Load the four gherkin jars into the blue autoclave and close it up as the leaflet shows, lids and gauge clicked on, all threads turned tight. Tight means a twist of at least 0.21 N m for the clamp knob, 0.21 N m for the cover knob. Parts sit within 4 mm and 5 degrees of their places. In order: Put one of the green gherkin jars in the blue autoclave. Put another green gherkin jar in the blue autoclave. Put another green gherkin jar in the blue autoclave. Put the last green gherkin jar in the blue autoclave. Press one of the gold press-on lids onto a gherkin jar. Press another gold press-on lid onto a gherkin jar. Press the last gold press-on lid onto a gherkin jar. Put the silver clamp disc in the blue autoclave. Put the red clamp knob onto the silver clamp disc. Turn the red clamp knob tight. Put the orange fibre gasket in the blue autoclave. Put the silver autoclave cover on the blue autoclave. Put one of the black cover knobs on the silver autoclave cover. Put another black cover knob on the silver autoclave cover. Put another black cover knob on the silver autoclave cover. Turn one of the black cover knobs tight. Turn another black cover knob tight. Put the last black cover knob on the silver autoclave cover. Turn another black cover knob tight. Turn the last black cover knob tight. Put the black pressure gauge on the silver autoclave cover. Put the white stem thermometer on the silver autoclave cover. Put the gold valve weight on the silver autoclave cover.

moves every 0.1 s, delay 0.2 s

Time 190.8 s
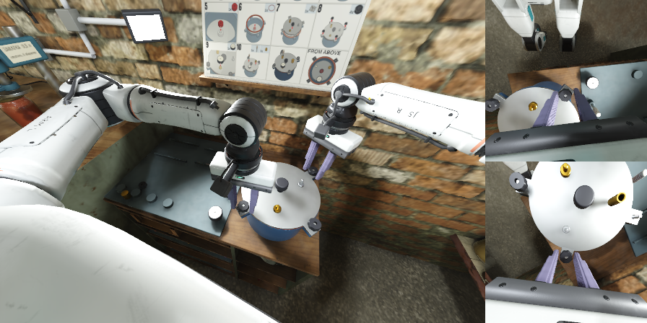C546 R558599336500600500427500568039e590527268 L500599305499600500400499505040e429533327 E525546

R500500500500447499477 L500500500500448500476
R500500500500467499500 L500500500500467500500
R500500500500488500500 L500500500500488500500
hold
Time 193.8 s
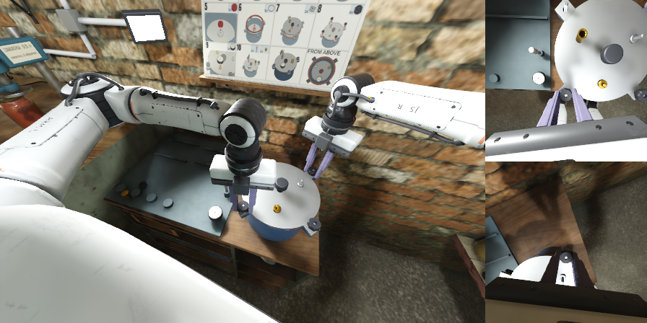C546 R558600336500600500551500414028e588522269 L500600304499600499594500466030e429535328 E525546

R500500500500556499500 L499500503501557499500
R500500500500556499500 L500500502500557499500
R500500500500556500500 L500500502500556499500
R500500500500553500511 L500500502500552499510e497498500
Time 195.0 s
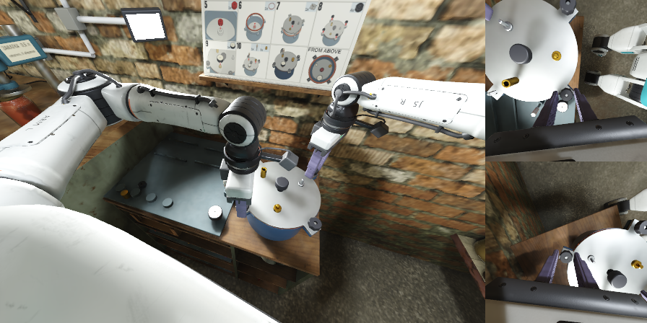C546 R558599336500600500428500430039e587518268 L500599305500600500490500400040e429533327 E525546

R500500500500453500500 L500500500500445500500
R500500500500451500500 L500500500500443500500
R500500501500451499500e499500501 L500500500500443500500
R500500500500451500500 L500500500500443500500
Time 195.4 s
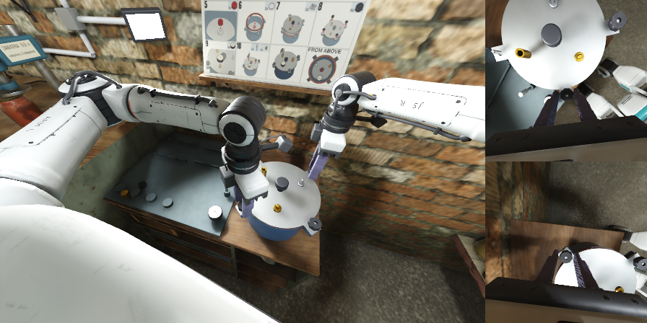C546 R558599336500600500475500403039e588519268 L500599305500600500551500414040e429534327 E525546

R499500500500451500500 L500500500500443500500
R500501500500452500500 L500500500500443500500e500497500
R500500500500452500500 L500500500500443500500
R500500500500451500500 L500500499500443500500
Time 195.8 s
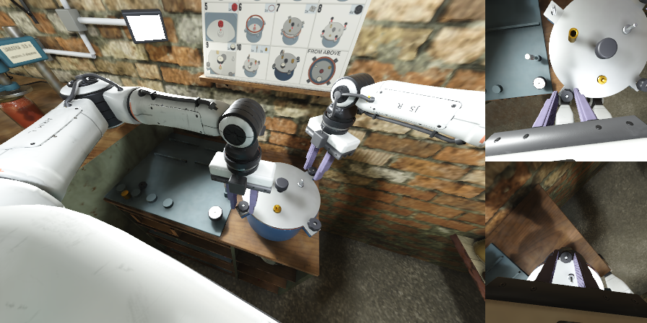C546 R557600336500600500554500416039e588522268 L500600305500600500600500493040e428534327 E525546

R500500500500451500500 L500500500500443501500
R500500500500451500500 L500500500499443501500
R501500500500452500500 L500500500500443500500e500500500
R500500500500452500500 L500500500500443500500
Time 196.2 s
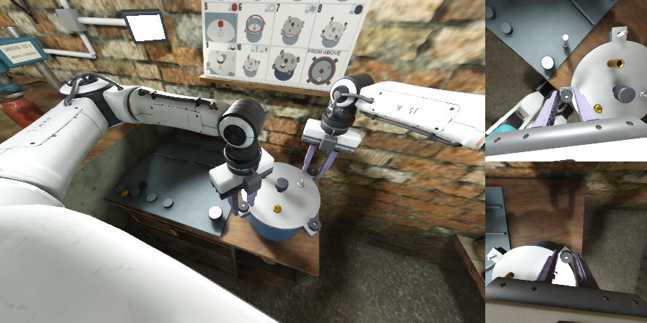C546 R558600336500600500597500474039e589524268 L500600305500600500570501571040e429535327 E525546

R500500500500451500500 L500500500500443500500e500497500
R500501500500451500500 L500500500500442500500
R500500500500451500500 L500500500500443500500
R500499500500451500500 L500500500500443500500
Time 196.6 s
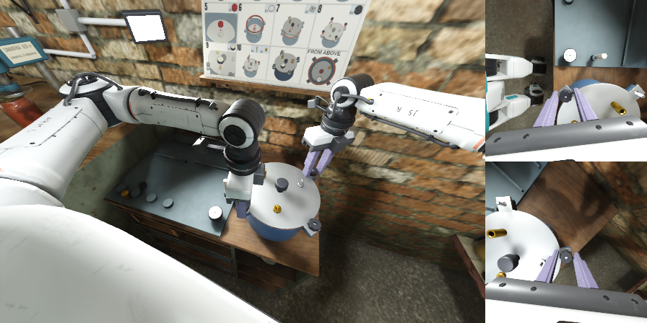C546 R558600336500600500589500545039e589525268 L500599305500600500492500600040e428534327 E525546

R500500500500452500500 L500500500499443500500
R500500500500452500500 L500500500499443500500e500497500
R500500500500451500500 L500500500500443501500
R500500500500454500477 L500500500500447501476
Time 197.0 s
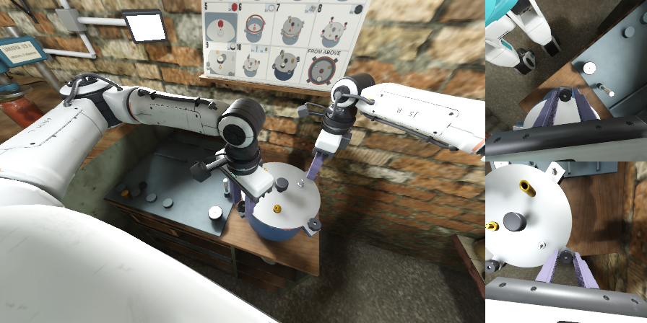C546 R558599336500600500536500593039e590526268 L500599305500600500420500559040e428534327 E525546

R500500500500472500500 L500500500500466500500
R500500500500490500500 L500500500
hold
hold
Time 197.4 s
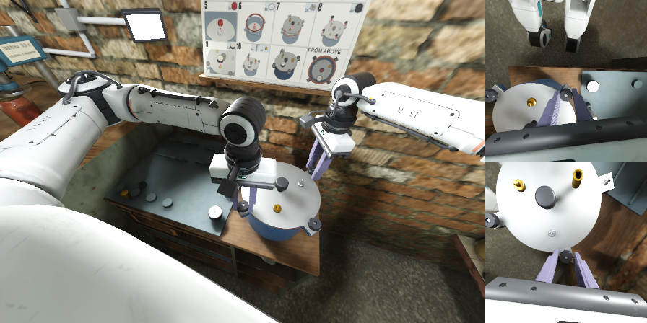C546 R558599336500600501493499600037e590527268 L500599305500600500401500512030e429534327 E525546

hold
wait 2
R499500500500520500500e498494501 L499500500500523500500
R499500500500539500500 L499500500500545500500
R499500500500546500500 L498500500500554500500
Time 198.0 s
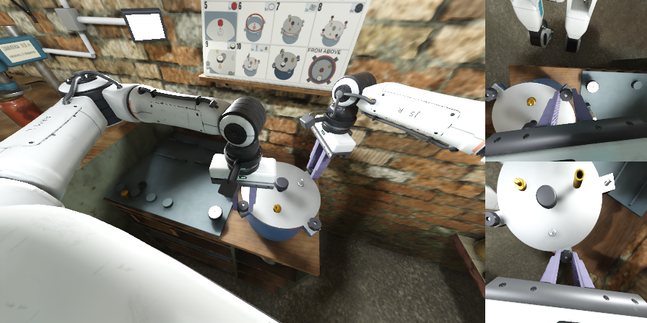C546 R558599336500600501497499600028e590526268 L501599305500600500401500516029e429534327 E525546

R499500501500546500500 L498500500500556500500
R499500501500547500500 L498500500500556500500e499497500
R499500501500547500500 L498500501500555500500
R499500501500547500500 L498500501500555500500
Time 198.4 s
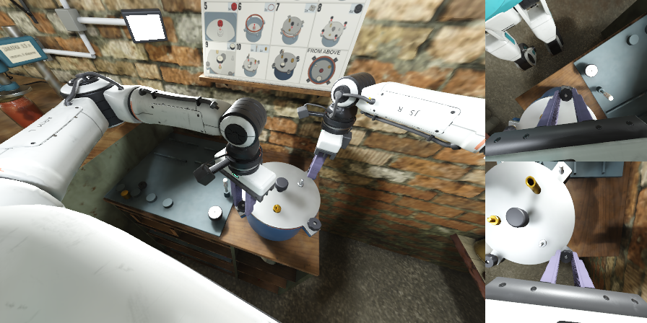C546 R558599336500600500553500585028e589525268 L501599305500600500434500575029e429535327 E525546

R500500501500547500500 L498500501500556499500
R500500501500547500500 L498500501500556499500
R500500501500546500500 L498500501500555500500
R500500501500546500500 L498500501500555500500e498496500
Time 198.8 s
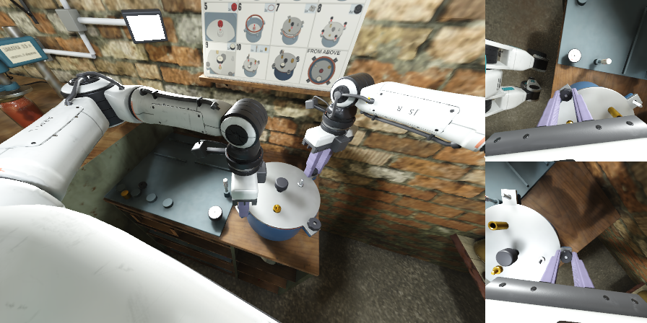C546 R558600336500600500598500521028e589524268 L501600305500600500519500598030e429535327 E525546

R500500501500547500500 L498500502500555500500
R500500501500547500500 L498500502500555500500
R500500501500547500500 L498500502501556500500
R500500501501547500500 L498500502501556500500
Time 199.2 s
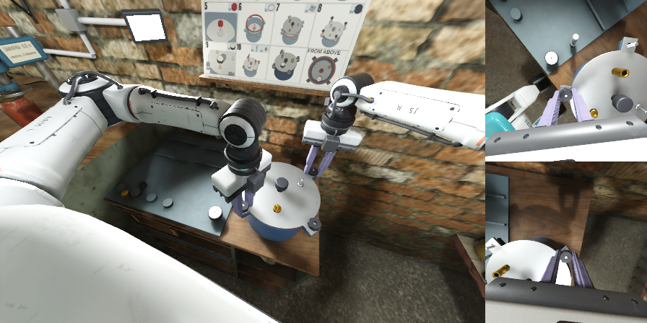C546 R557600336500600500592500462028e588523269 L501599305500600499578500562029e429534328 E525546

R500500501501547500500 L499500502501555500500
R500500501501544500500 L499500499500548500500e499498500
R500500501500539500500 L498500499500539500500
R500500500500500500500 L500500500500500500500
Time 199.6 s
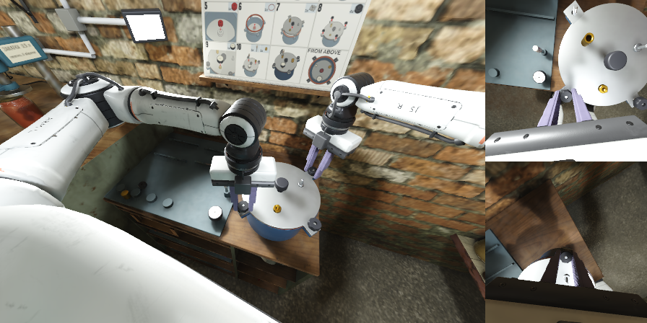C546 R557600336500600500541500409028e588521268 L501600305500600500598500479028e429535327 E525546

hold
hold
hold
hold
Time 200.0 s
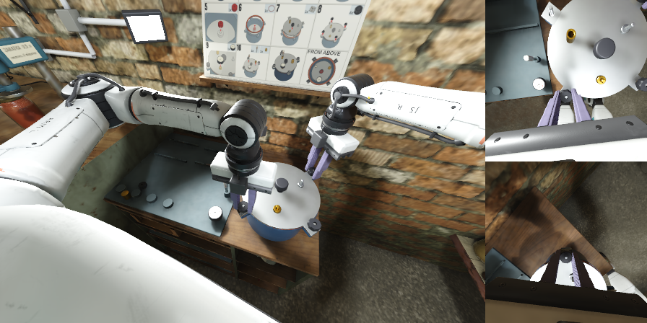C546 R558600336500600500533500406028e588522268 L501600305500600500596500471027e429535327 E525546

L499500500500501500500
L499499499500512500500
L498499499500525500500
L498499499500533500500
R500500500500500500500 L500500500500500500500
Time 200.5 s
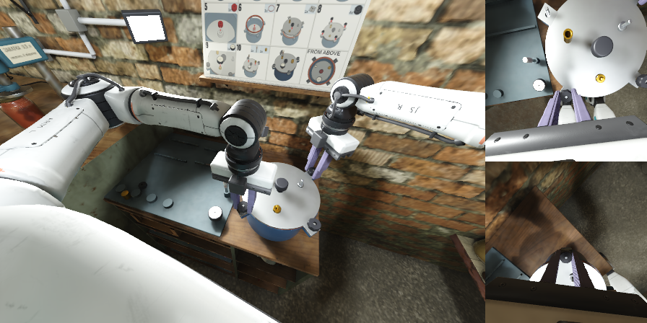C546 R558600336500600500533500406028e588522268 L501600305500600500593500462028e429535327 E525546

hold
hold
hold
hold
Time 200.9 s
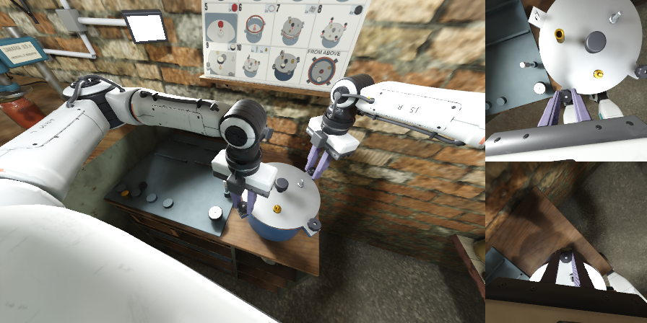C546 R558600336500600500534500406028e588522268 L501600305500600500590500456027e429536327 E525546

L500500500500500500500
L499499500500512500500
L498499500500523500500
L498499499500520500500
L498499499500511500500
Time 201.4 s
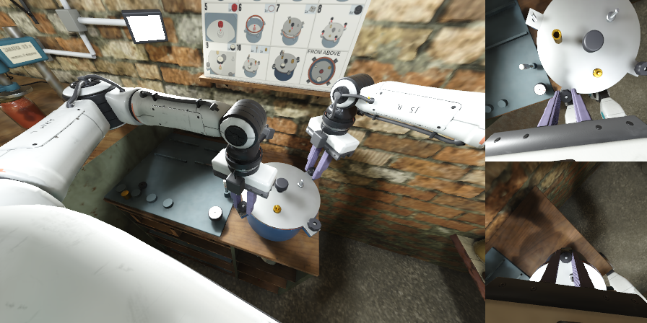C546 R558600336500600500533500406028e588522268 L501600305500600500583500444028e429536327 E525546

hold
hold
L500500500500500500500
hold
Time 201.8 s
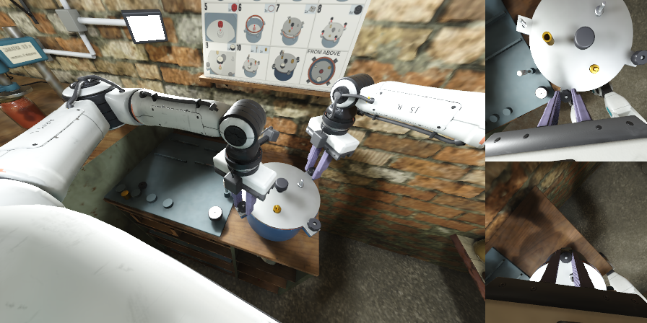C546 R558600336500600500533500406028e588522268 L501600305500600500580500440028e429536327 E525546

hold
hold
R499500500500500500511 L500500500500500500511
hold
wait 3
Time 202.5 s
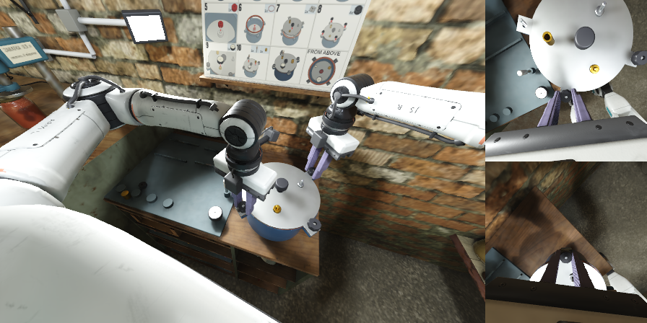C546 R558600336500600500533500406034e588522268 L501600305500600500580500440039e429536327 E525546

hold
R501499500 L499499500
R500488499500499500500 L498489500500504500500
R500476498500498500500 L497477500500504500508
R498474491500490500503 L488478503500493501500
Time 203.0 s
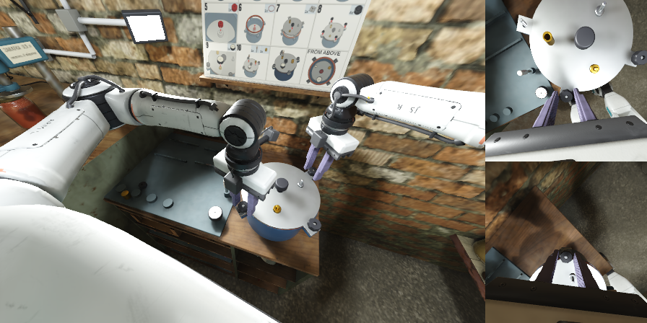C546 R557598336500600500534500406039e588521268 L501598305501600500579500438039e429535327 E525546

R495482482500479500500 L477489508499482501500
R491489471500466500500 L465502514499471500500
R488494460500455500500 L456511518500462500500
R487496454499449500500 L451515519500459500500
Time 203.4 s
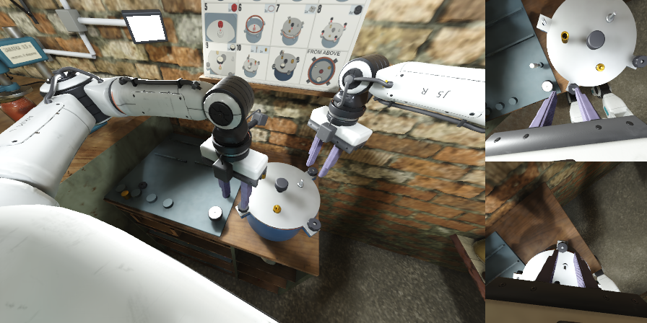C546 R555590328500600501561500420042e594516264 L491593308500600500591500459047e418533324 E525546

R487497453499447500500 L451516520500458501500
R486497453499447500500 L451517520500458501500
R486498453499447500500 L451517520500459501500
R488498457499452500500 L451516520500459501500
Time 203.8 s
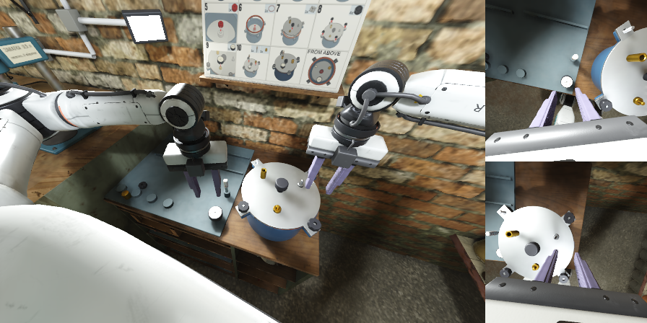C546 R550588308500600501599500486042e604514256 L470600317500600500598500521047e395536312 E525546

R490500464498459500500e509499491 L451515520500458501500
R493506475498472500500 L451516520500458500500
R496512487499485500500 L450516520501459501500
R498512494 L450516520500459501500
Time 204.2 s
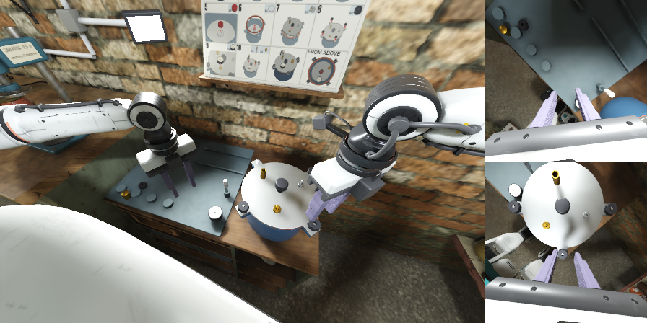C546 R545589293500600501589499545042e608514252 L449607326501600499566500575047e380535295 E525546

R500508499499499501500 L451516520500458501500
R500504500 L451516520500458501500
R500501500500500500500 L451515520501459501500
L451515519501459500500e493499486
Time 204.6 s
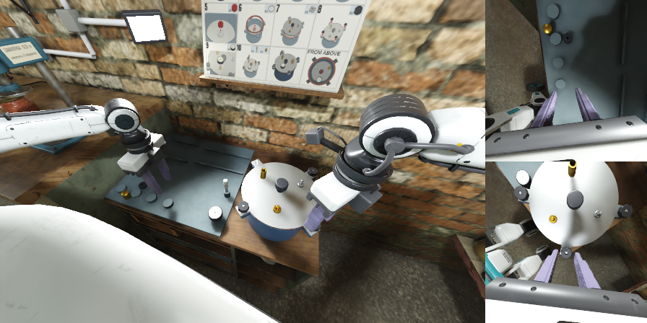C546 R545592292500600500587500549042e608516252 L430613333500600499516501599047e374533286 E525546

L451516519500459500500e495500490
L454516519500460500500e497500495
L457517518501464501500e500500500
L470517512501475501500e501501503
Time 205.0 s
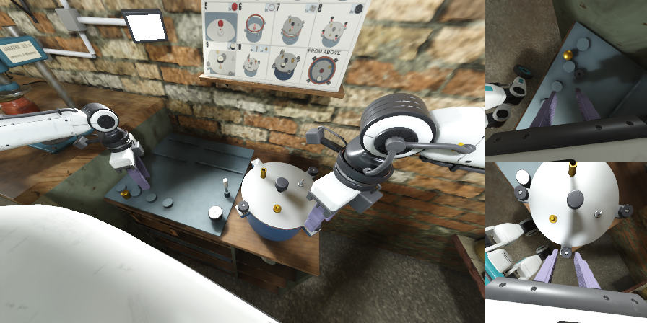C546 R545592292500600500587500549042e608516252 L406621343501600499449501586047e371532280 E525546

L486517506500488501500e502502505
L496512502500496501500e501501504
L499507500e500500501
L500503500501500500500e500500500
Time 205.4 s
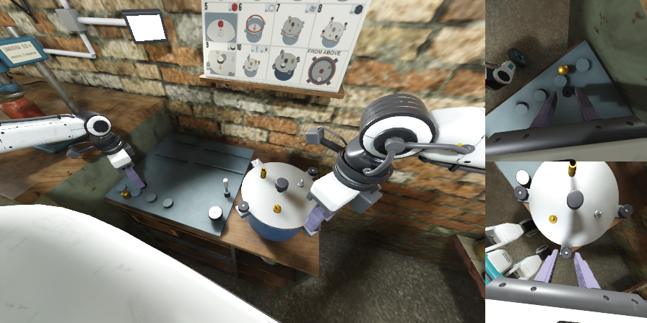C546 R545592292500600500587500549042e608516252 L398628346500600499429501571047e372533281 E525546

Le500500500
hold
hold
L501507503500501500500
L502513505500502500500
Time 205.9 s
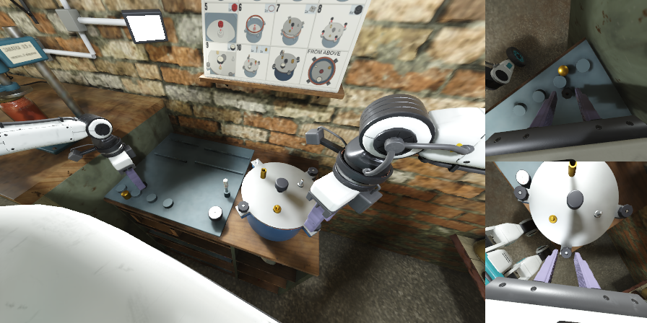C546 R545592292500600500587500549042e608516252 L398629346500600500429500571047e372533281 E525546

L502514504
L501510501500501500500
L501506500
L500504500
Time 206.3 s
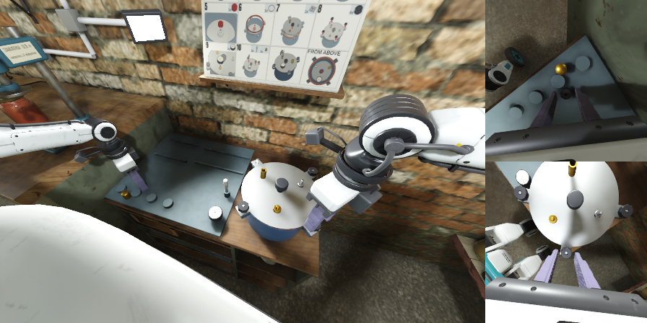C546 R545592292500600500587500549042e608516252 L398633347500600500430500572047e373534284 E525546

hold
hold
hold
hold
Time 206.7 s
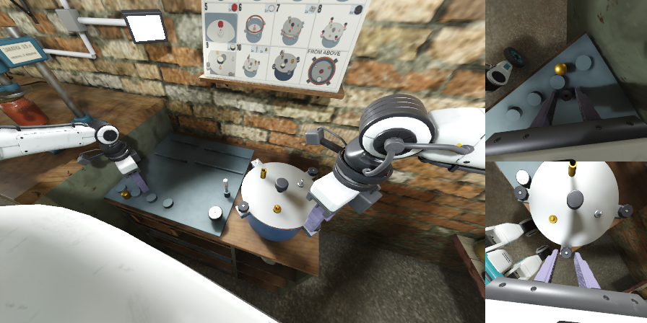C546 R545592292500600500587500549042e608516252 L398635347500600500431500572047e373534285 E525546

hold
L500500500500500500469
hold
hold
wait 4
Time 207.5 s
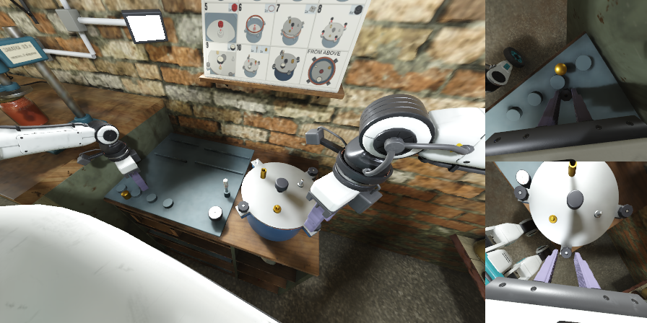C546 R545592292500600500587500549042e608516252 L398635347500600500431500572028e373534285 E525546

hold
R500500500500494500500 L501493500500499500500
R500500500500484500500 L504481500500498500500
R500500500500472500500 L517473501500492500500
R500500500500460500500 L536474501499484500500
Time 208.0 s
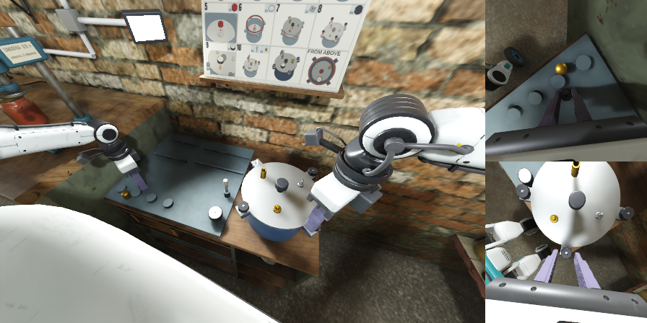C546 R545592292500600500581500559042e608517252 L399631347500600500430500571028e373533283 E525546

R500500500500452500500 L551477501499477500500
R500500500500449500500e501503500 L559479501500474500500
R500500500500448500500 L561479501500472500500
R500500500500448500500 L561479501499472499500
